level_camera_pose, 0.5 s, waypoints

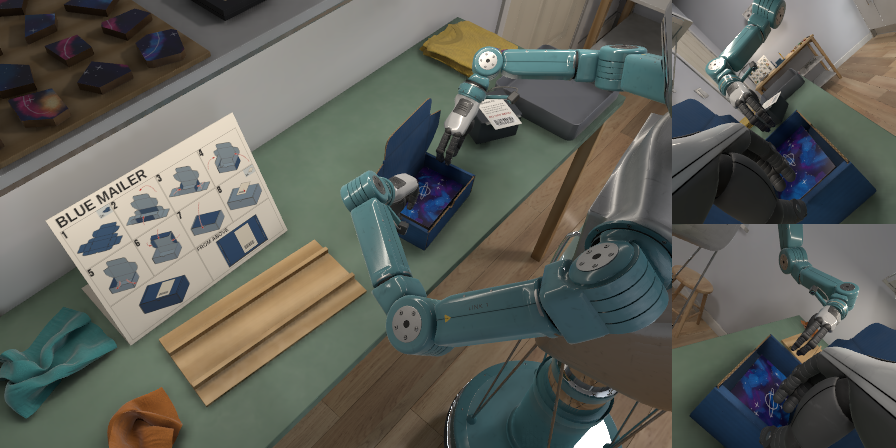R 279 982 1018, -12 98 -17, -58 -21 -79, 28, tips 15 26 124, 21 68 125, 4 68 126. L 154 983 847, 12 98 17, -58 21 -79, 22, tips 15 -28 124, 21 -65 126, 4 -65 125. Base. Camera 1856, 1 77 63, 100 -1 0
R570745505488598483442479421028t500500500i500500500m500500500 L539746462512598517442521421022t500500500i500500500m500500500 B500500500

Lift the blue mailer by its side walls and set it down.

R570756504488598483442479421028 L539763462512598517442521421022
